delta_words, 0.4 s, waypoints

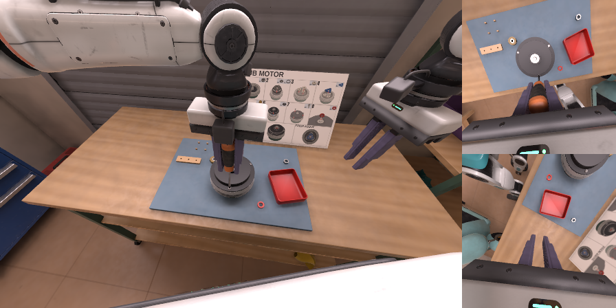R 311 300 241, -1 100 0, -22 0 98, 20. L -5 304 224, 0 100 1, 98 0 -19, 29. Base. Head -8 49. Camera 510, 0 75 66, 100 0 0

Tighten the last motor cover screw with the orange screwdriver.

R right 1 down 1 away 1 tipaway 0 L down 2 away 2 cw 55 close 29 B499500500
